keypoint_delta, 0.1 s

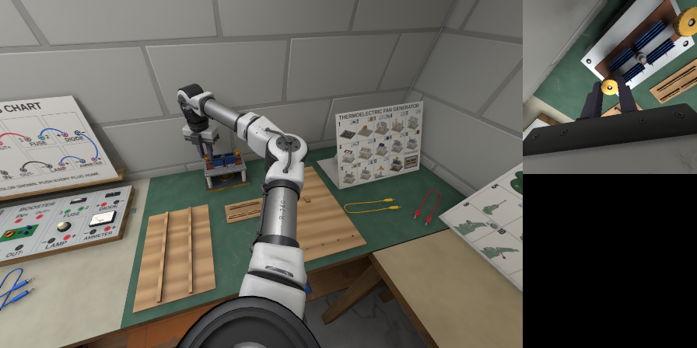R -210 456 583, 0 100 0, 97 0 -25, 24. Base. Camera 592, 0 69 72, 100 0 0

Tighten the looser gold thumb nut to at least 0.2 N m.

R500500500511500499489500501
